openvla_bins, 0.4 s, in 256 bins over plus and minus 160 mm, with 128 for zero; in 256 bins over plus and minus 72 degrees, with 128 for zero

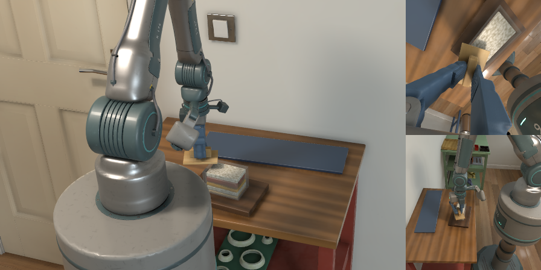R -8 48 1844, 7 84 54, -5 54 -84, 15. Camera 1165, -7 -84 -54

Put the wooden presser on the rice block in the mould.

169 140 110 130 157 147 37
